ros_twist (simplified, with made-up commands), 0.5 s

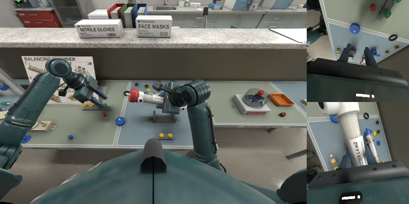R 443 -29 206, 52 41 -75, 84 -12 52, 39. L 472 242 175, 8 -41 -91, 100 4 7, 40. Base. Head 0 48. Camera 108 0 573, 67 0 -74, 0 -100 0

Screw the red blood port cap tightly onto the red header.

right_twist: {linear: {x: 0.000, y: 0.000, z: 0.000}, angular: {x: 0.00, y: 0.00, z: 0.00}}
right_gripper: {position: 0.029}
left_twist: {linear: {x: 0.073, y: 0.092, z: -0.147}, angular: {x: 0.55, y: 0.49, z: 1.77}}
left_gripper: {position: 0.040}
cmd_vel: {linear: {x: 0.000, y: 0.000}, angular: {z: 0.000}}
head: {pan: 0.00, tilt: 0.00}
